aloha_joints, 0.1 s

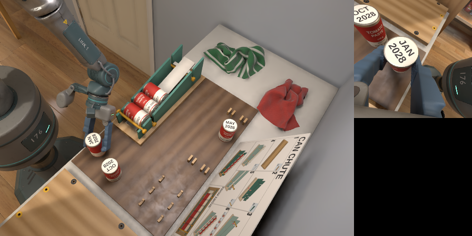R joints -23 33 127 -52 55 -21, 414 -9 67, -1 -71 -71, -100 2 0, 53. Torso joints 199. Base. Camera 786 -282 885, -13 50 -86, 94 33 5
[-0.407, 0.579, 2.221, -0.904, 0.965, -0.371, 0.59, 0.199, 0.000, 0.000, 0.000]

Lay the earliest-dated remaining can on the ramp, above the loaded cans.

[-0.416, 0.498, 2.222, -0.866, 1.009, -0.413, 0.48, 0.199, 0.000, 0.000, 0.000]
